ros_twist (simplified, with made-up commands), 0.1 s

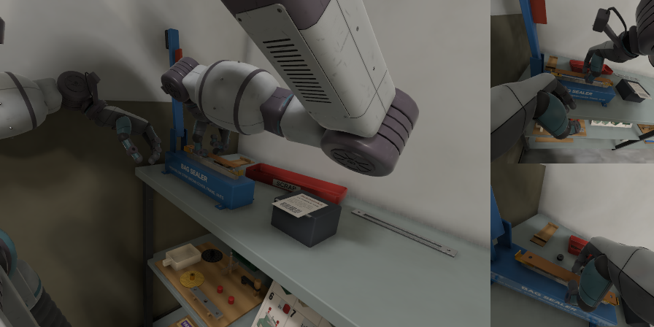R 468 204 104, 3 8 -100, 100 -5 3, 9, tips 23 36 133, 26 77 135, 9 55 83. L 293 273 107, 6 -71 -70, -98 -19 11, 30, tips 21 -33 153, 30 -83 155, 6 -83 155. Base. Camera -27 -439 334, 68 68 -29, 72 -68 10

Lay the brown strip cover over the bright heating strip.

right_twist: {linear: {x: 0.000, y: 0.000, z: -0.016}, angular: {x: 0.00, y: 0.00, z: 0.00}}
right_gripper: {position: 0.000}
right_thumb: {thumb_x: 0.000, thumb_y: 0.000, thumb_z: 0.000}
right_index: {index_x: 0.000, index_y: 0.000, index_z: 0.000}
right_middle: {middle_x: 0.000, middle_y: 0.000, middle_z: 0.000}
left_twist: {linear: {x: 0.000, y: 0.000, z: 0.000}, angular: {x: 0.00, y: 0.00, z: 0.00}}
left_gripper: {position: 0.031}
left_thumb: {thumb_x: 0.000, thumb_y: 0.000, thumb_z: 0.000}
left_index: {index_x: 0.000, index_y: 0.000, index_z: 0.000}
left_middle: {middle_x: 0.000, middle_y: 0.000, middle_z: 0.000}
cmd_vel: {linear: {x: 0.000, y: 0.000}, angular: {z: 0.00}}
